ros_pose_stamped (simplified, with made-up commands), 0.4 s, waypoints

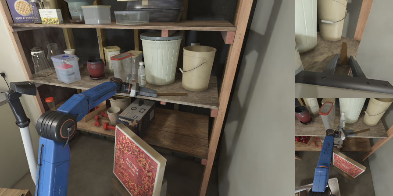R 711 650 1049, 96 12 -24, 13 -99 1, 47. Camera 773 -390 1567, -10 88 -47, 99 10 -1
pose: {position: {x: 0.7108, y: 0.6498, z: 1.0490}, orientation: {x: -0.787, y: -0.052, z: -0.614, w: 0.037}}
gripper: {position: 0.0471}

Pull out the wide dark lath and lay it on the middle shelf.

pose: {position: {x: 0.7080, y: 0.6500, z: 1.0496}, orientation: {x: -0.786, y: -0.050, z: -0.615, w: 0.039}}
gripper: {position: 0.0489}
